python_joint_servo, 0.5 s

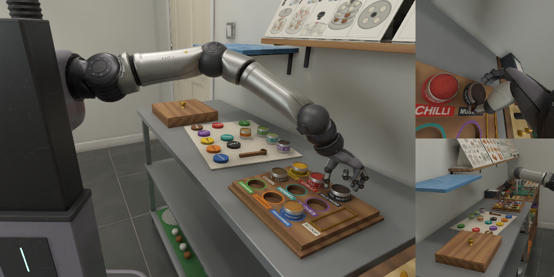R joints 138 73 -99 63 -84 39 119, -46 -758 56, 0 -1 -100, -6 -100 1, 55, tips 12 5 105, 20 72 105, 5 73 106, -8 35 50. Torso joints 709. Base. Camera -619 -427 416, 92 1 -38, 1 -100 0
arm.servo_j([2.406, 1.276, -1.733, 1.103, -1.466, 0.675, 2.081])
arm.gripper.move(0.055)
arm.move_thumb(0.012, 0.005, 0.105)
arm.move_index(0.020, 0.072, 0.105)
arm.move_middle(0.005, 0.073, 0.106)
arm.move_ring(-0.008, 0.035, 0.050)
torso.move(0.709)
base.move(0.000, 0.000, 0.000)

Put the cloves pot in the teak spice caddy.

arm.servo_j([2.409, 1.044, -1.613, 1.301, -1.546, 0.627, 2.034])
arm.gripper.move(0.057)
arm.move_thumb(0.012, 0.004, 0.104)
arm.move_index(0.020, 0.074, 0.105)
arm.move_middle(0.005, 0.074, 0.106)
arm.move_ring(-0.008, 0.034, 0.055)
